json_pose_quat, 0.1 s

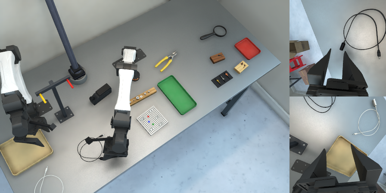R 260 -304 117, 31 1 -95, 71 -67 22, 75. L 464 -122 62, 20 -37 -91, -79 50 -37, 39. Camera 807 -270 1407, -32 32 -89, 58 81 8
{"right": {"position": [0.260, -0.304, 0.117], "rotation": [0.058, 0.902, 0.401, 0.148], "gripper": 0.075}, "left": {"position": [0.464, -0.122, 0.062], "rotation": [0.002, -0.455, 0.865, -0.213], "gripper": 0.039}}

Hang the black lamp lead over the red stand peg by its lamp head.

{"left": {"position": [0.462, -0.122, 0.053], "rotation": [0.000, -0.457, 0.865, -0.208], "gripper": 0.034}}
